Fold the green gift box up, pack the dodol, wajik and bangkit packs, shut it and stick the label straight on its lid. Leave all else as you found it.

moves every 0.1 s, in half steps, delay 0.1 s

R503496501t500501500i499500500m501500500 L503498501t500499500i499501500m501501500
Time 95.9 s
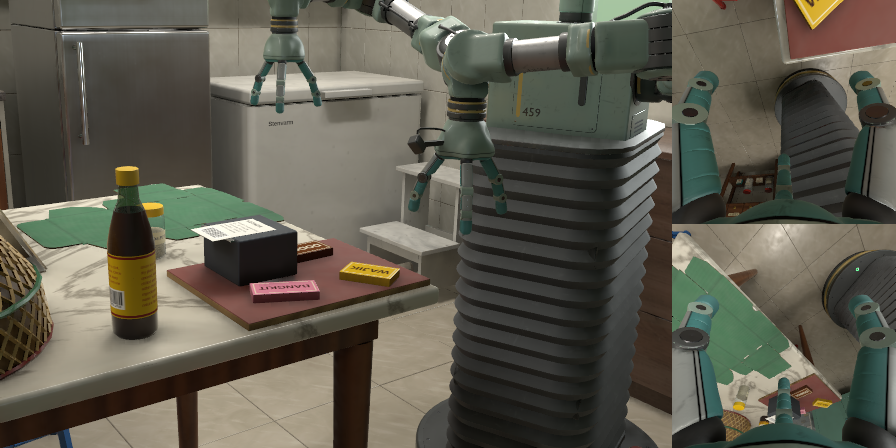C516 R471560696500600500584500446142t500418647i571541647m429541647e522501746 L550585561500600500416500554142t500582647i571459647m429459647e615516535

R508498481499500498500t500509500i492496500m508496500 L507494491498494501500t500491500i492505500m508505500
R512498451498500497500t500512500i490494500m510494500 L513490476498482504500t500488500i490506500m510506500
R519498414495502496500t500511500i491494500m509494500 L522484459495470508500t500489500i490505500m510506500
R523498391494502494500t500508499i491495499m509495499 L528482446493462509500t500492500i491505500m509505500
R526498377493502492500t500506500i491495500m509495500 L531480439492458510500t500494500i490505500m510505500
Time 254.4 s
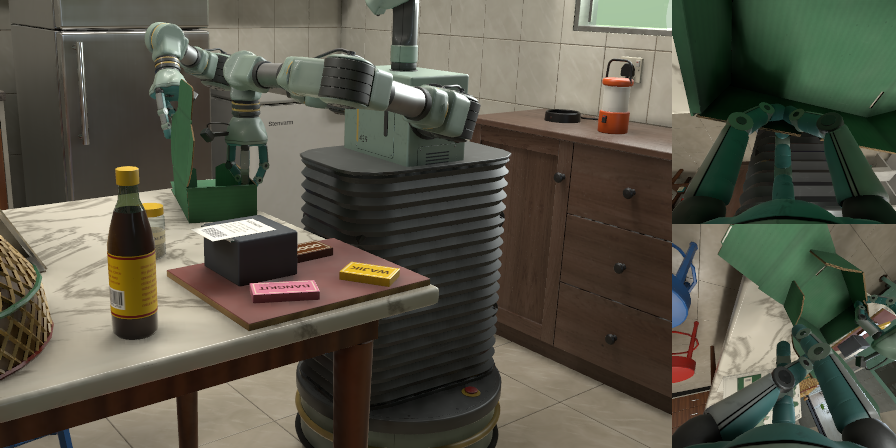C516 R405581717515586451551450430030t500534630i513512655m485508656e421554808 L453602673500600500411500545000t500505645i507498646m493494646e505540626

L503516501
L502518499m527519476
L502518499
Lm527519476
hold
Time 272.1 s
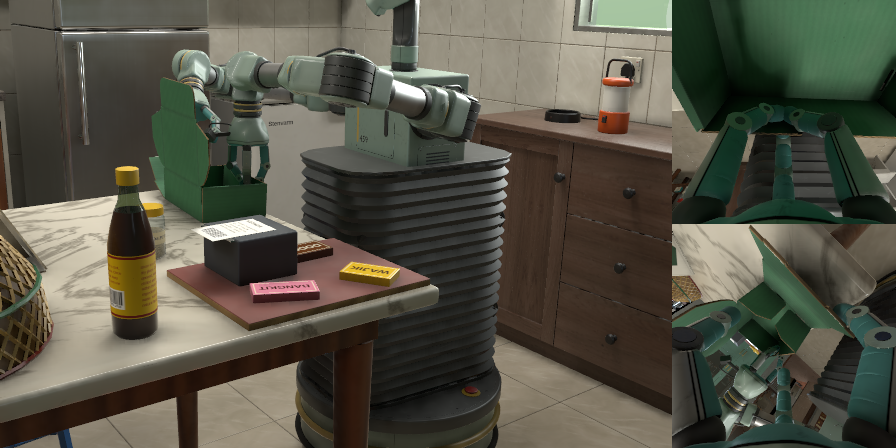C516 R416587716509572431581535547106t500441647i556532646m449530647e426564824 L453602674499600499411500545000t500506645i506498645m492495646e505540626

R543430435513500502500i499500500
R546438426511500503500t500499500i495498501m503498500
R550452421511500503500t500508500i484492501m513492499
R551464418510500501500t500519499i471484499m525485496
R550476424510500501500t500526497i464480494m532482492
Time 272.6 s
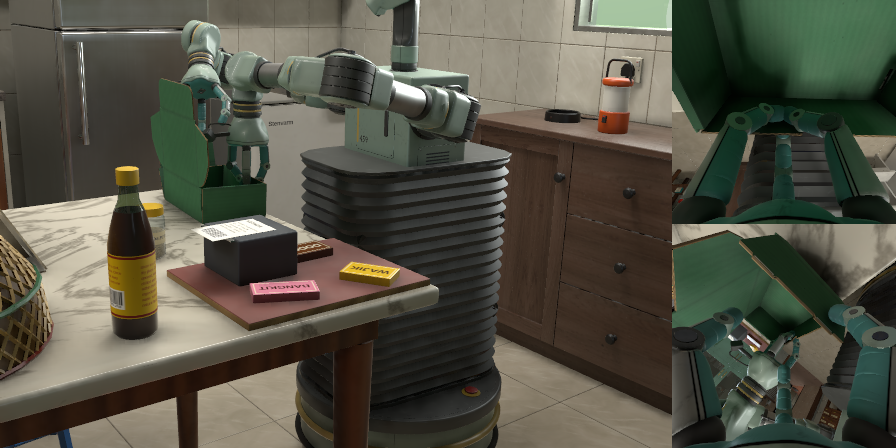C516 R425574701508578438580532550091t500445647i550528647m458524646e420553806 L453602674499600500411499546000t500506645i506498645m492495646e505540626

R541484436507500500500t500513498i479489497m517490496e494466424
R515498479503500501500t500496501i505504501m488507503
R486508527497500499500t500495502i512508503m485509505 L504514500499500498500
R459522571492500498500t500492501i517511502m483510504
R448532592487500498500i512508500
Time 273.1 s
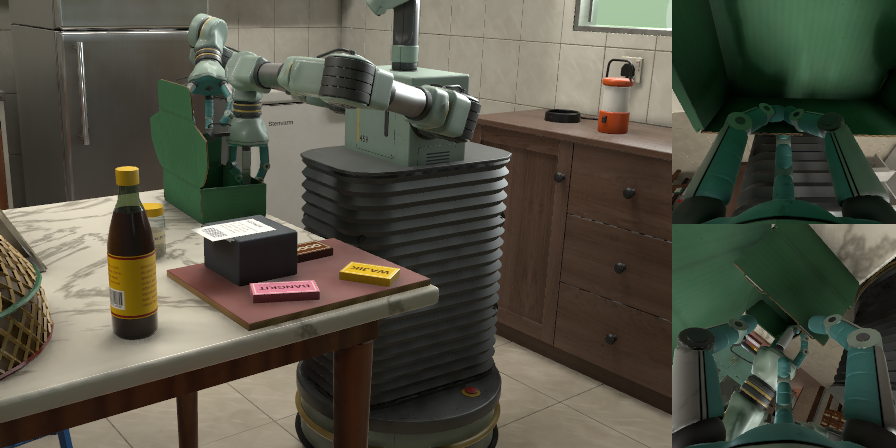C516 R429573695508580440580530551065t500458647i536520647m467519646e419548795 L453602674499600500411499546000t500506645i506498645m492495646e505540626

R445548596487500498500t500497500i509506500
R448560592487500498500t500504500i500501500m503498500
R448562589490500499500i491495500
R448556589t500505500
R449542582502506492500t500504500i490494500m504498500
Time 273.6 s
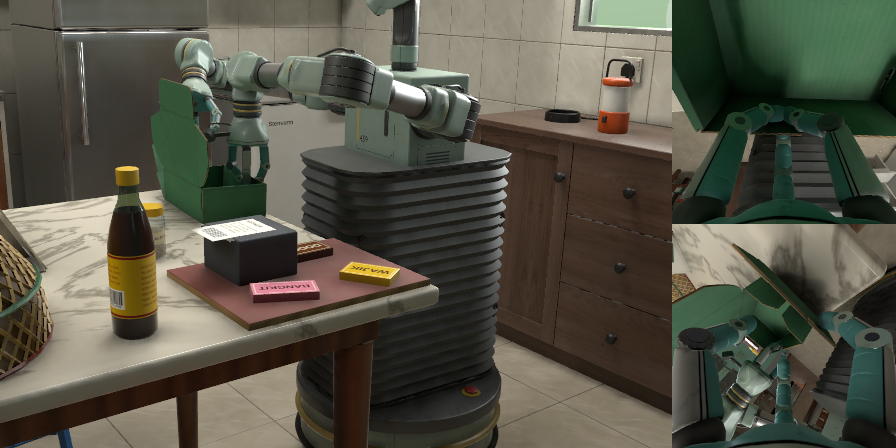C516 R417585716509574433581534548070t500459646i540524647m464521647e424560819 L453602674499600500411499546000t500505645i506498645m492495646e505540626

R451530569509512483500t500507499i495496499m508495498
R459520548515518475500t500502500i498498500m502499500
R466514532519520473500t500505499i493496498m506497499
R473510521519520470500t500498501i499499500m497502501
R475508520519522470500
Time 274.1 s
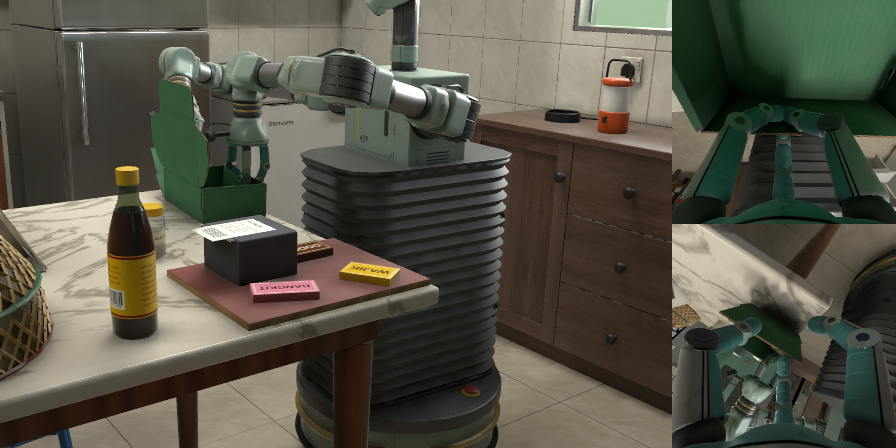C516 R407592729514577438590517541055t500464646i531518646m470517646e428563827 L453602674499600500411499546000t500506645i506498645m492495646e505540626

R475510520519522470500i502501501m497502501
R475510520519522470500t500499500
R474510518519522470500
R474510518519522470500
R474516515523522472500
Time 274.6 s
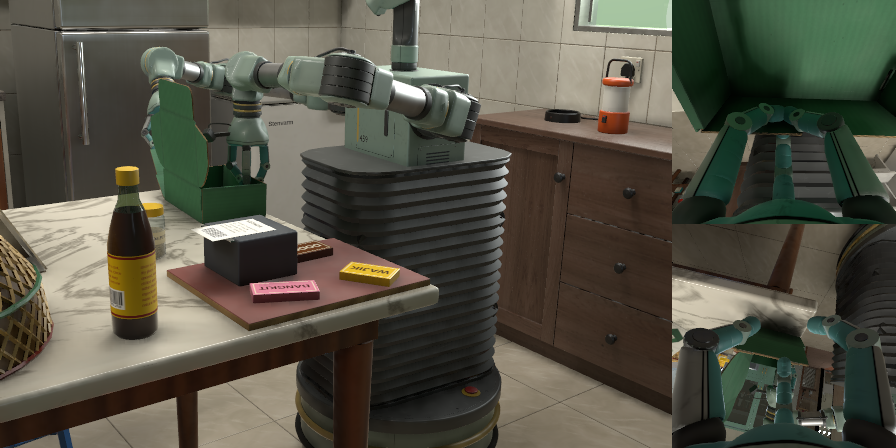C516 R401594734523581446596489525060t500462647i533519647m467519647e426562823 L453602674499600500411499546000t500505645i506498645m492495646e505540626

R479522512525520476500
R489532502526514489500
R500538493524508502500
R507528489517502509500
hold
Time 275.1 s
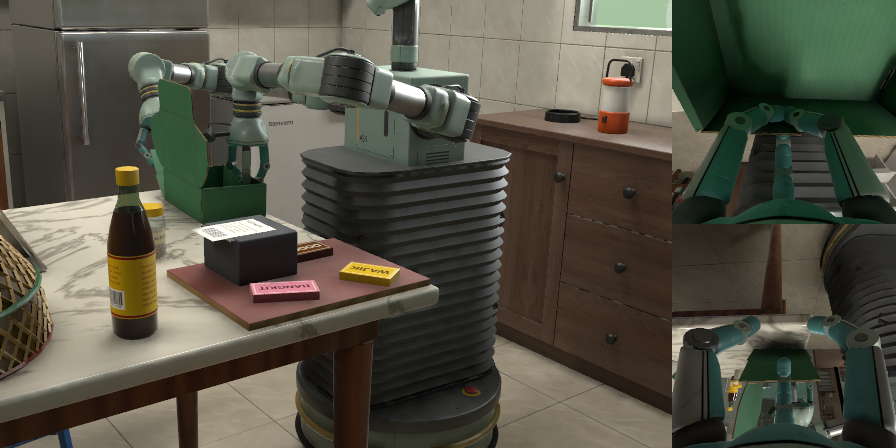C516 R397601736527587459596475511060t500462647i533519647m467519647e423561816 L453602674499600500411499546000t500506645i506498645m492495646e505540626

R503500498
hold
hold
R520502490492504495500e503508510 L503514498
R538506482484508489500e509518523 L503514498499504498500
R543502474474508483500 L503516498
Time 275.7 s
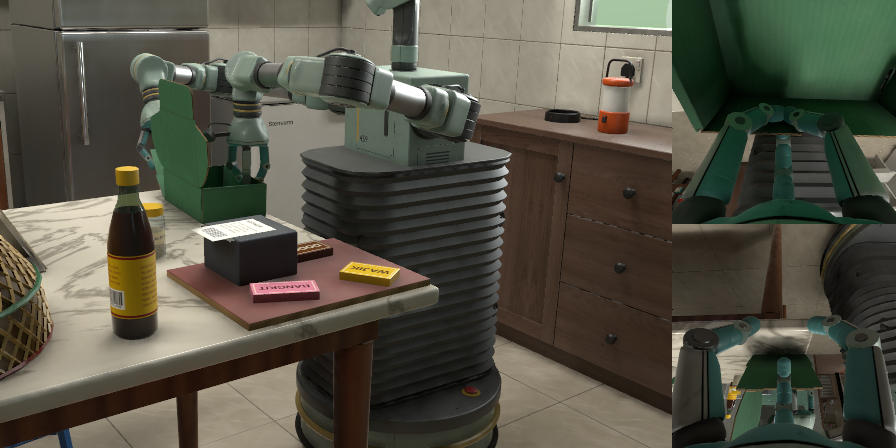C516 R398602735525588460597477510060t500462647i533519647m467519647e423561816 L453602674499600500411499546000t500506645i506498645m492495646e505540626

R535490469473504481500 L503516498499506498500
R528470462482502490500
R530456452496500498500 L503518498502504499500
R534450444505500504500 L503518498502504499500
R537454441508500505500
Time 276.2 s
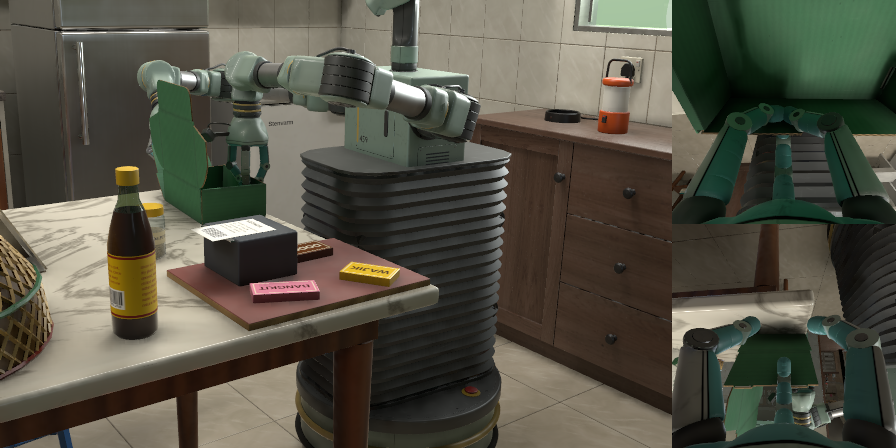C516 R406599727532578446594469510060t500462647i533519647m467519647e424564818 L453602674499600500412500548000t500505645i506497645m492495646e505540626

R537466438508500505500
R537476438507500503500
R537486438508500505500
R535492442509500507500
R530498445508500505500
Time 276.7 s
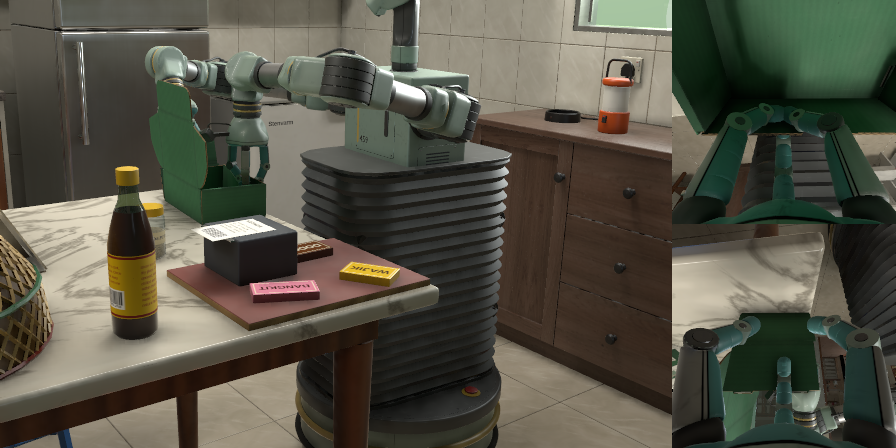C516 R414592714529582451595471509059t500462647i533519647m467519647e420559807 L453602673499600500413499549000t500505645i506497645m492495646e505540626

R527500449507500503500
R524506451
R521510453m499500500
R518516456m498500500
R516520460501500502500
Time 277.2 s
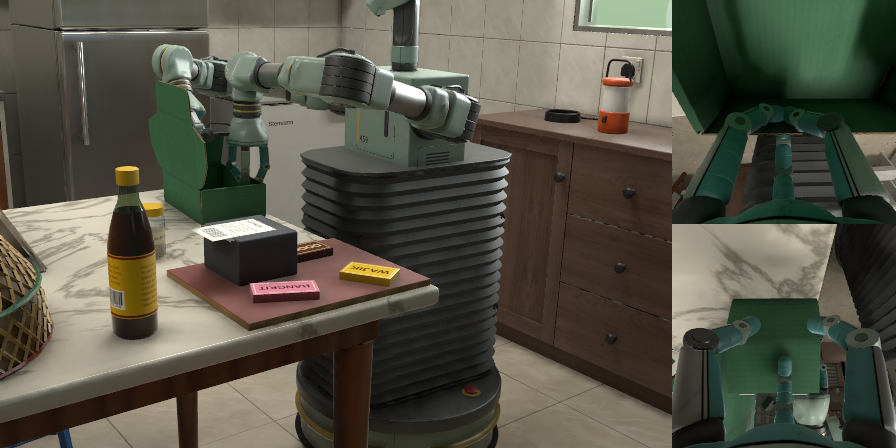C516 R420593703527585454596473508058t500462647i533519647m470519646e418558797 L453602673499600500413499549000t500505645i506497645m492495645e505540626

R512522465508500505500m493500501
R508520474514500508500m492500502
R503522482518500510500m492501502
R500522488519500512500
R497526490523502514500
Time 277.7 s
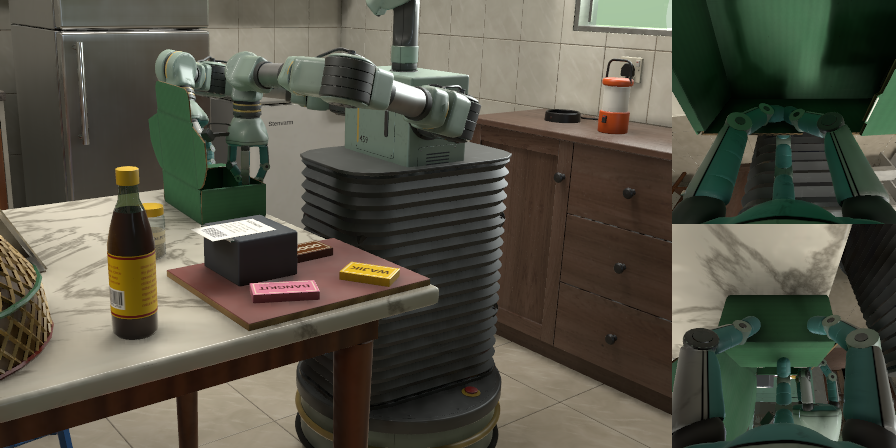C516 R422597696524588460597476506060t500462647i533519647m466519646e417557788 L453602673499600500413499549000t500505645i506497645m492495645e505540626

R497526490526500517500t500504500i496498500m499501500
R497528488533500520500t500505500m501500500
R497528488537500522500t500505500i496498500m501500500
R498526489538502521500t500505500i496498500m501500500
R498526492536502521500t500505500i496498500
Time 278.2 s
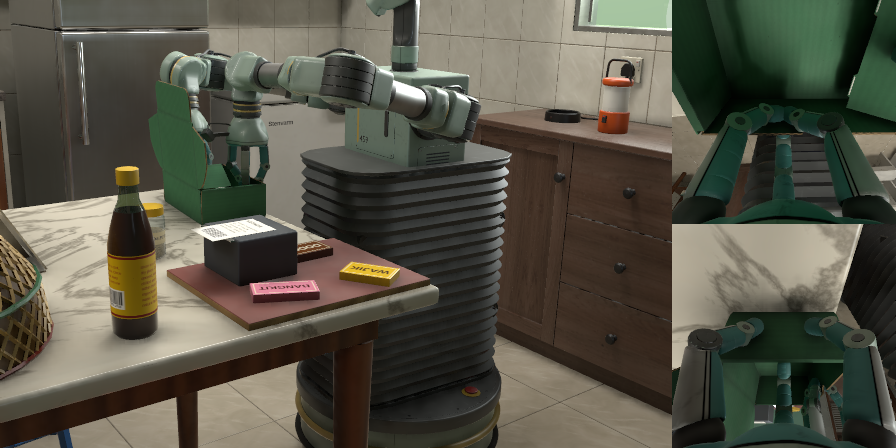C516 R421604694512597479599488503057t500466647i529517647m463521647e418551776 L453602673499600500413499549000t500506645i506497645m492495645e505540626

R494522494529500518500t500505500i496497500
R492516495520500514500t500505500i496497500
R492508498t500505500i496497500m500499500
R491504501501500502500t500505500i496498500m500499500
R490500503490500495500t500505500i496498500
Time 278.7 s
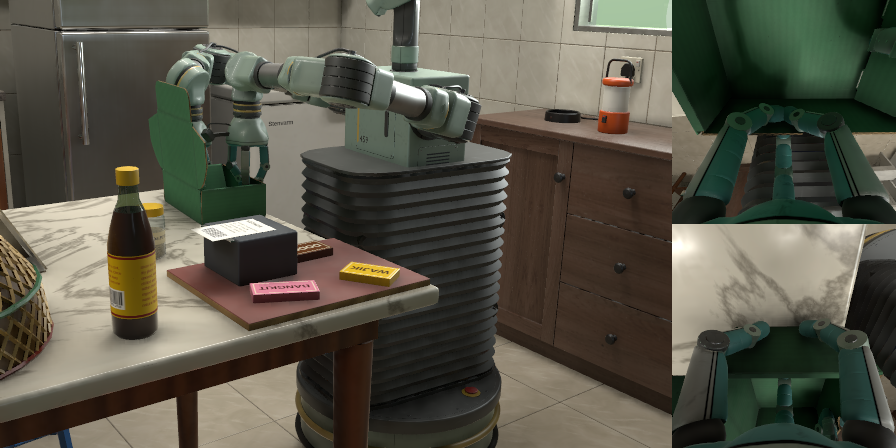C516 R419608694500600499600500501048t500474647i524513647m463522647e420546764 L453602673499600500413499549000t500506645i506497645m492495645e505540626

R490498503482500490500t500505500i495498500m500499500
R493498504478500487500t500505500i496498500m500499500
R494496506481500488500t500505500i496498500m500499500
R497496507485500490500t500505500i496497500m500499500
R499494505t500505500i496497500m500499500
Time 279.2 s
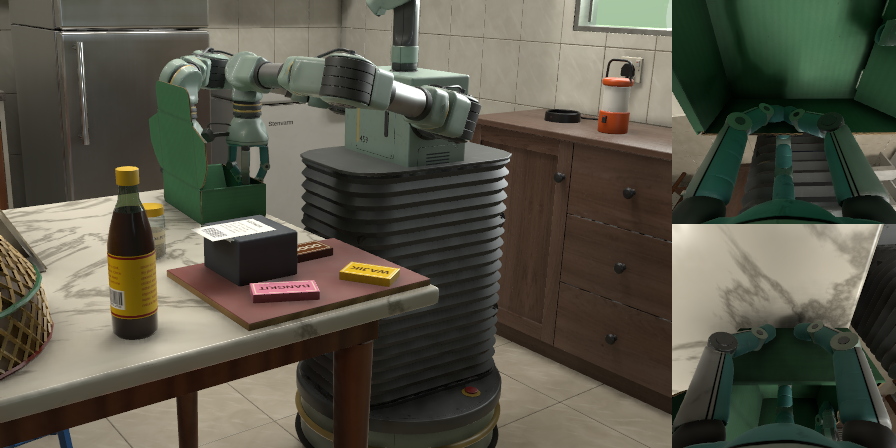C516 R417608694507599488600493501041t500481647i518511647m460524647e419550771 L453602673499600500413499549000t500506645i506497645m492495645e505540626

R500494504t500505500i496497500m500499500
R499492503501500502500t500505500i495498500m500499500
R499494503504500502500t500505500i495498500m500499500
Rt500505500i495498500m500499500
R502498499504500502500t500505500i495497500m499500500
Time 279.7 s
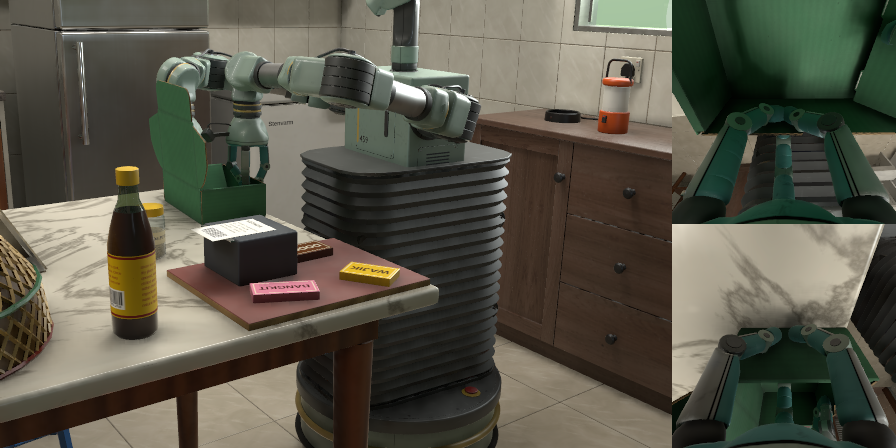C516 R417607695509598485600492502034t500489647i512507647m457526647e418551774 L453602673499600500413499549000t500506645i506497645m492495645e505540626

R502498499504500502500t500505500i495497500
R502498499504500502500t500505500i495497500m499500500
Rt500502499i498499499m500499499
R502500499503500501500t500507496i492495495m509494499
Rt500508495i491494493m511493499
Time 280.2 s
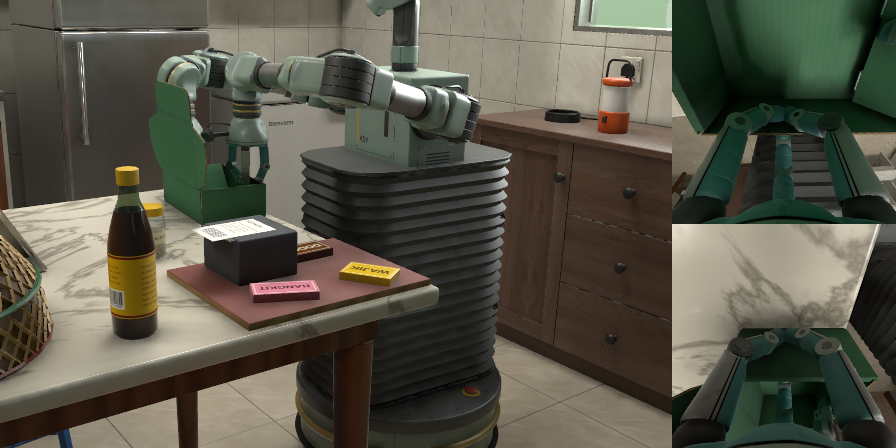C516 R417607695507599487600493501030t500493648i507505648m454527647e418550772 L453602673499600500413499549000t500505645i506497645m492495645e505540626

Rt500510495i489493493m513492499
Rt500510495i489493493
Rt500511494i488492492m510494498
Rt500512494i486491492m510494498
Rt500513494i485490491m511493498
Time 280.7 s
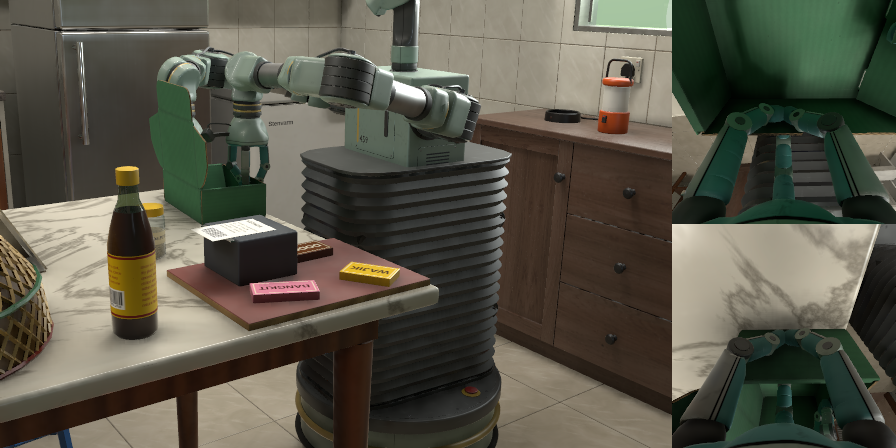C516 R417607695507599488600493501022t500495646i506505646m462522646e419550772 L453602674499600500413499549000t500505645i506497645m492495645e505540626

Rt500514493i484489490m511493498
Rt500515492i482488488m511493497
Rt500517491i480487487m511493497
Rt500518491i479486486m511494497
Rt500519490i478485485m511494497
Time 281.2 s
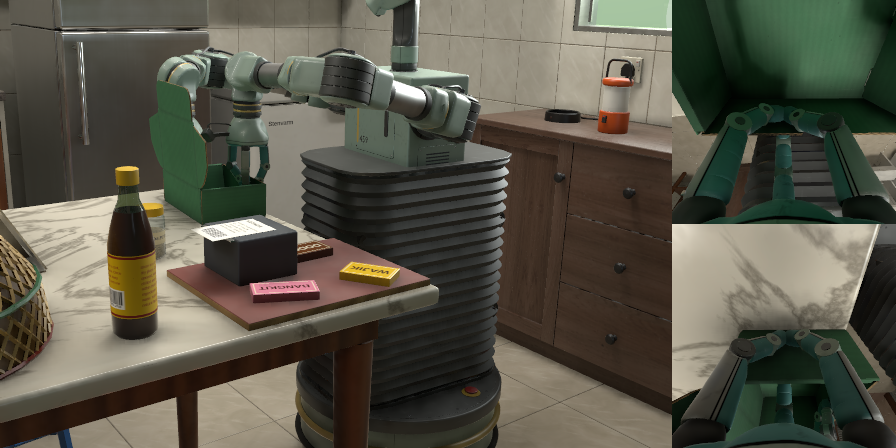C516 R416607695507599488600493501015t500496647i505505647m470518645e419549772 L453602674499600500413499549000t500505645i506497645m492495645e505540626

Rt500520489i476484483m512493496
R505502497505500504500t500520488i475483481m513492495
R507506496511500507500t500521487i473482480m514491495
R509510495518500510500t500522486i472481478m516491494
R508514493518500510500i472480477
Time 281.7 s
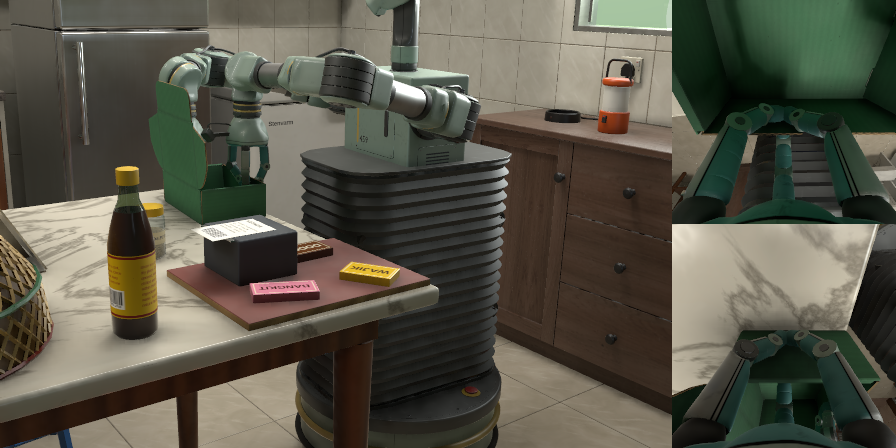C516 R416607695504600492600496501013t500497648i505506648m471517645e419548770 L453602673499600500413499549000t500505645i506497645m492495645e505540626

R507514496509500504500t500523485i470480476m517490494
R504514500495500496500t500524484i469480475m518490494
R503514501483500487500t500525483i469479473m519489493
R502514503474500483500t500526483i468479472m520489492 L504516500
R502512503470500481500t500526482i467478471m521488491
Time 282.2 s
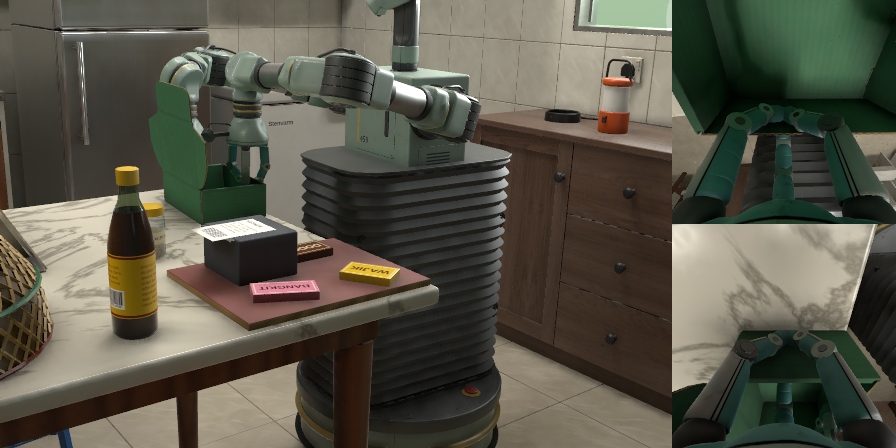C516 R417607695505599491600495501012t500497648i505505648m472516644e419548769 L453602673499600500413499549000t500505645i506497645m492495645e505540626

R502510503469500479500t500527481i466478469m523487490
R503508501471500482500t500528480i465478468m524486489
R503506501475500485500
R505502497489500493500
R507500496503500501500i464478467
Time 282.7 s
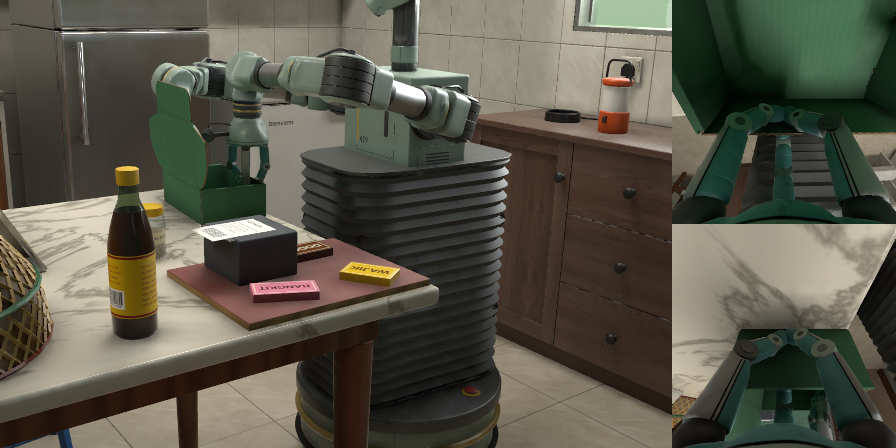C516 R416609696517594471599483504013t500498647i506505649m471517646e417557781 L453602673499600500413499549000t500505645i506497645m492495645e506540626

R508498493515500510500m525485487
R508496493523500514500
R508496493524500513500
R508498493521500511500
R506498494514502508500m524487489
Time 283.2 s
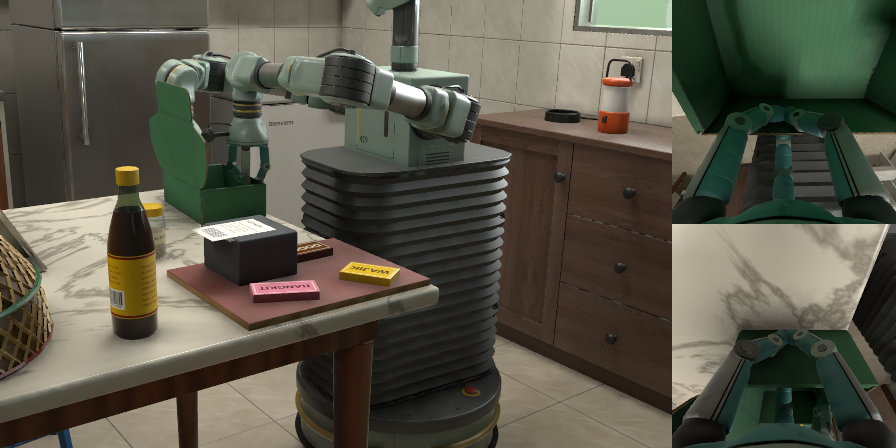C516 R417608695509598484600491502012t500498647i505505649m472516644e418553775 L453602673499600500413499549000t500506645i506497645m492495645e506540626

R505500497
Rm523487490
hold
hold
R505502497507500503500
R507504496513500506500
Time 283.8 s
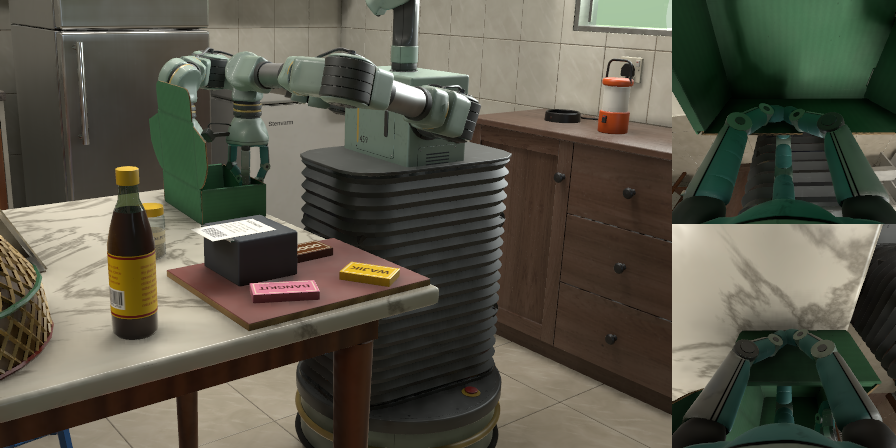C516 R417608695506599488600494501012t500498647i505505649m473516644e418550772 L453602673499600500413499549000t500505645i506497645m492495645e506540626

R506506494521500511500
R508508493523500512500
R508510493523500512500
R507512496518500510500m522487492
R505512497507498503500m521488492
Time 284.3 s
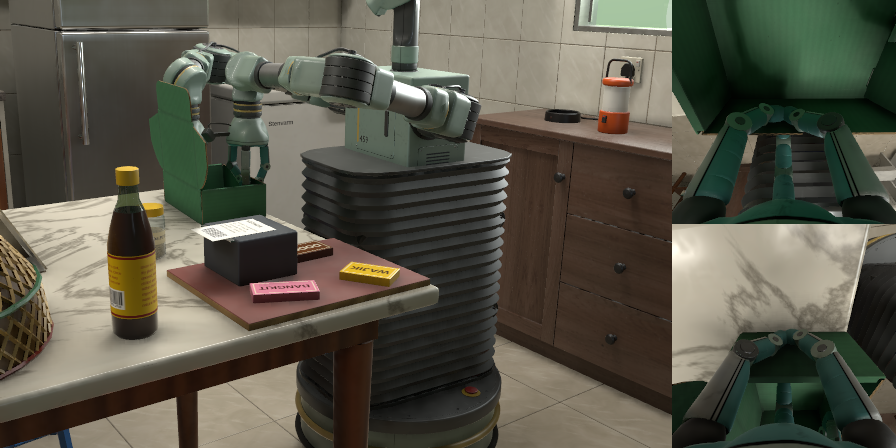C516 R417608695499600501600501500011t500497648i505505649m473515642e420546765 L453602673499600500413499549000t500505645i506497645m492495645e506540626

R504512500492498495500
R503512501483500487500
R504510502475500482500
R504508502472500480500
R504506502470498481500
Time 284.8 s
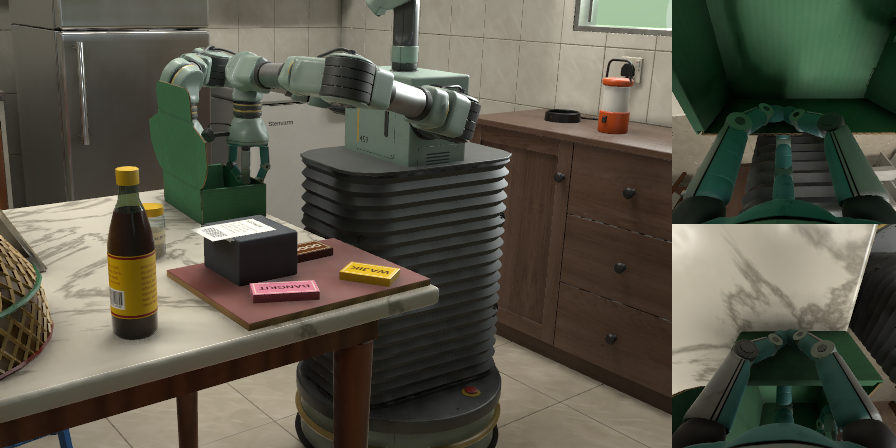C516 R417608695505599490600495501011t500497647i505505649m473516643e419548769 L453602673499600500413499549000t500505645i506497645m492495645e506540626

R503506501468500482500m523487491
R504504500468500482500
R504502500471500482500
R504502500475500485500m523487489
R505500497484500489500
